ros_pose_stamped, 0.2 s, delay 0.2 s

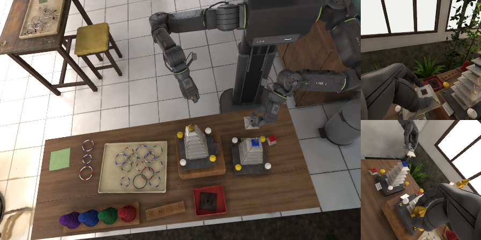R 372 -373 1172, 0 0 -100, 89 45 0, 18, tips 13 23 104, 19 53 105, 6 55 105, -9 36 47, -18 35 43. L 500 -138 1171, 1 -64 -77, -100 -2 0, 12, tips 13 -22 104, 12 -56 105, 6 -37 52, -9 -35 47, -18 -35 43. Base. Camera 892 -304 2073, -41 -13 -90, -1 99 -14
right_pose: {position: {x: 0.3719, y: -0.3732, z: 1.1719}, orientation: {x: -0.525, y: -0.851, z: 0.000, w: 0.002}}
right_gripper: {position: 0.0181}
right_thumb: {thumb_x: 0.0125, thumb_y: 0.0234, thumb_z: 0.1045}
right_index: {index_x: 0.0193, index_y: 0.0534, index_z: 0.1050}
right_middle: {middle_x: 0.0059, middle_y: 0.0547, middle_z: 0.1046}
right_ring: {ring_x: -0.0089, ring_y: 0.0360, ring_z: 0.0466}
right_little: {little_x: -0.0183, little_y: 0.0350, little_z: 0.0427}
left_pose: {position: {x: 0.5004, y: -0.1377, z: 1.1707}, orientation: {x: 0.672, y: -0.658, z: 0.243, w: 0.240}}
left_gripper: {position: 0.0117}
left_thumb: {thumb_x: 0.0125, thumb_y: -0.0224, thumb_z: 0.1042}
left_index: {index_x: 0.0124, index_y: -0.0558, index_z: 0.1053}
left_middle: {middle_x: 0.0058, middle_y: -0.0375, middle_z: 0.0525}
left_ring: {ring_x: -0.0089, ring_y: -0.0353, ring_z: 0.0469}
left_little: {little_x: -0.0184, little_y: -0.0352, little_z: 0.0430}
base: {forward: 0.0000, left: 0.0000, turn_left: 0.000}

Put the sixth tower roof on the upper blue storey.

right_pose: {position: {x: 0.3720, y: -0.3730, z: 1.1722}, orientation: {x: -0.525, y: -0.851, z: 0.000, w: 0.002}}
right_gripper: {position: 0.0029}
right_thumb: {thumb_x: 0.0138, thumb_y: 0.0361, thumb_z: 0.1012}
right_index: {index_x: 0.0184, index_y: 0.0474, index_z: 0.1027}
right_middle: {middle_x: 0.0057, middle_y: 0.0490, middle_z: 0.1025}
right_ring: {ring_x: -0.0091, ring_y: 0.0363, ring_z: 0.0463}
right_little: {little_x: -0.0178, little_y: 0.0345, little_z: 0.0431}
left_pose: {position: {x: 0.5515, y: -0.1155, z: 1.1532}, orientation: {x: 0.673, y: -0.654, z: 0.247, w: 0.240}}
left_gripper: {position: 0.0000}
left_thumb: {thumb_x: 0.0139, thumb_y: -0.0353, thumb_z: 0.1006}
left_index: {index_x: 0.0149, index_y: -0.0423, index_z: 0.1015}
left_middle: {middle_x: 0.0058, middle_y: -0.0375, middle_z: 0.0524}
left_ring: {ring_x: -0.0086, ring_y: -0.0351, ring_z: 0.0470}
left_little: {little_x: -0.0179, little_y: -0.0348, little_z: 0.0430}
base: {forward: 0.0001, left: -0.0002, turn_left: 0.000}
